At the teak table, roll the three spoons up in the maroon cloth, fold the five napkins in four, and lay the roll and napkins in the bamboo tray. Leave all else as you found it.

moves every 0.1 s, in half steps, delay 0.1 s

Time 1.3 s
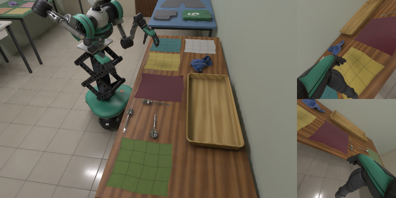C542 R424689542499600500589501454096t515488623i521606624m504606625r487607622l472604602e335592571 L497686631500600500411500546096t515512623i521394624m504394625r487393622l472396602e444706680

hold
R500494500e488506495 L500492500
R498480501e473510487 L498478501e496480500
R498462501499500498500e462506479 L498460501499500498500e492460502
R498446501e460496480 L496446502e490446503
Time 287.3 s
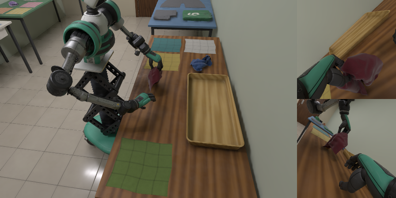C542 R491707476535585540556447564049t515515624i521579626m504579626r487580622l473582609e396633431 L506688535503600500404503526008t516464625i521443625m504439626r488447621l473445609e469674619

L501506502
L502508504
L500510504
L500512504
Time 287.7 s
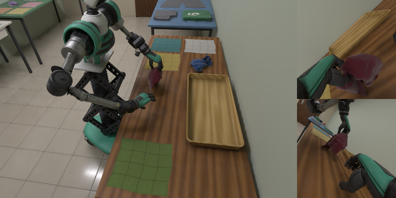C542 R491707476535585540556447564049t515515624i521579626m504579626r487580622l473582609e396633431 L506689535503600500404503526008t516463625i521443625m504439626r488447621l473445609e469675620

L500514504
L503518505
L503518505
L503516505
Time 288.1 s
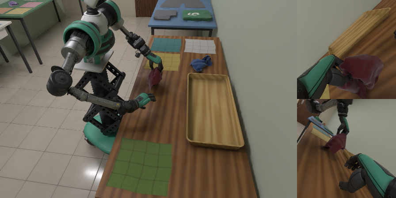C542 R491707476535585540556447564049t515515624i521579626m504579626r487580622l473582609e396633431 L506692536503600500404503526007t516463625i521443625m504439626r488447621l473445609e468675622

L502516504e499498512
L502516504
L503514505
L503514505
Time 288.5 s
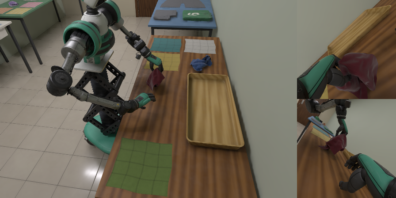C542 R491707476535585540556447564049t515515624i521579626m504579626r487580622l473582609e396633431 L507695537503600500404503526006t516462625i521443625m504439626r488447621l473445609e467675624

L502512504
L499510503
L499506503
L501504502
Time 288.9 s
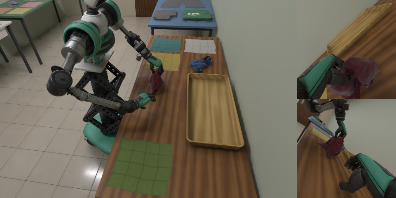C542 R491707476535585540556447564049t515515624i521579626m504579626r487580622l473582609e396633431 L507698537503600500404503526006t516462625i521443625m504440625r488447621l473445609e466676625

L501502502
L501502502
hold
hold
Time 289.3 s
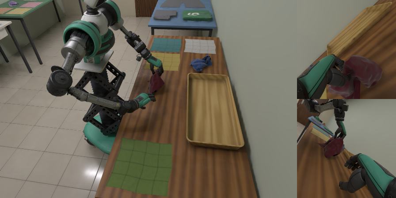C542 R491707476535585540556447564049t515515624i521579626m504579626r487580622l473582609e396633431 L507699538503600500404503526006t516462625i521443625m504440625r488447621l473445609e466676625

L500498500
hold
hold
hold
hold
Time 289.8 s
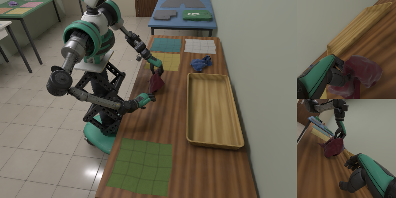C542 R491707476535585540556447564049t515515624i521579626m504579626r487580622l473582609e396633431 L507699538503600500404503526006t516462625i521443625m504440625r488447621l473445609e466676625

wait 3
L501498502
L502496504
L502494508
L503494510
L505492513
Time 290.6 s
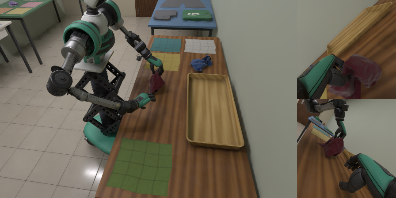C542 R491707476535585540556447564049t515515624i521579626m504579626r487580622l473582609e396633431 L508698538503600500404503526006t516462625i521443625m504440625r488447621l473445609e466676626

L507492514
L507488517
L507488517
L507486519
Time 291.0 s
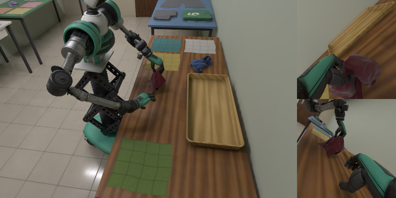C542 R491707476535585540556447564049t515515624i521579626m504579626r487580622l473582609e396633431 L509697541503600500404503526006t516462625i521443625m504440625r488447621l473445609e466675628

L508486520
L507486519
L509486518
L508486516
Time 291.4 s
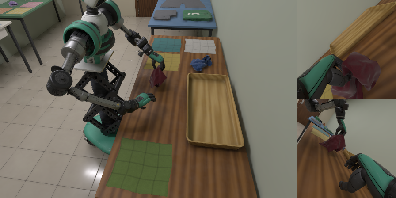C542 R491707476535585540556447564049t515515624i521579626m504579626r487580622l473582609e396633431 L510694545503600500404503526006t516462625i521443625m504440625r488447621l473445609e466674631

L508486516
L507486514
L506486512
L505488509
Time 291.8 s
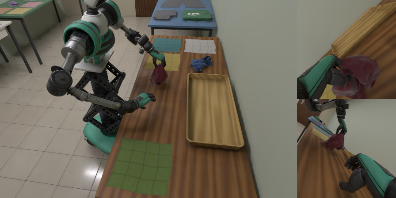C542 R491707476535585540556447564049t515515624i521579626m504579626r487580622l473582609e396633431 L512692548503600500404503526006t516462625i521443625m504440625r488447621l473445609e466673633

L504488507
L504488507
L504486507
L504486507
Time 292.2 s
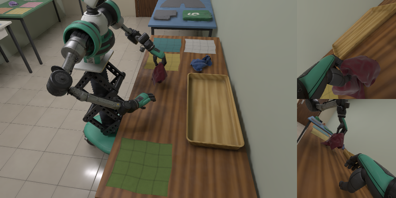C542 R491707476535585540556447564049t515515624i521579626m504579626r487580622l473582609e396633431 L513690550503600500404503526006t516462625i521443625m504440625r488447621l473445609e467672634

L504484507
L504484507
L503484505
L503486505
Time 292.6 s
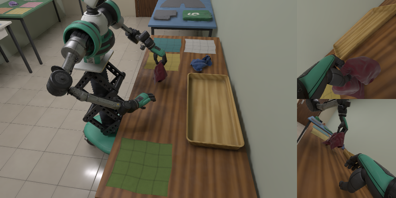C542 R491707476535585540556447564049t515515624i521579626m504579626r487580622l473582609e396633431 L514687551503600500404503526006t516462625i521443625m504440625r488447621l473445609e468671635

L505486504
L505486504
L503486505e507492505
L503488505
